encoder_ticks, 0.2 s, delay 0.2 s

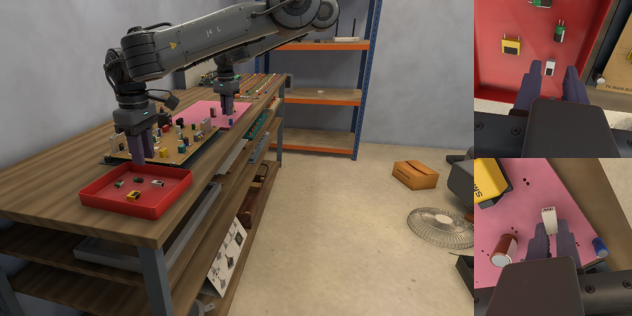R joints -18 -4 -20 91 33 -73 90, 282 -135 804, -1 0 -100, -97 25 0, 13. L joints -25 -3 33 102 -47 -74 25, 219 382 841, 1 0 -100, 18 -98 0, 28. Torso joints 626. Base. Camera -276 832 1127, 43 -80 -43, -89 -46 -3
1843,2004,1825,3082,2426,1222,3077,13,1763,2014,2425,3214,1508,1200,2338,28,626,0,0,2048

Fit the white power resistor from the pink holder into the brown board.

1800,2024,1823,3165,2353,1247,3047,0,1763,2014,2424,3214,1508,1201,2338,28,626,0,0,2048
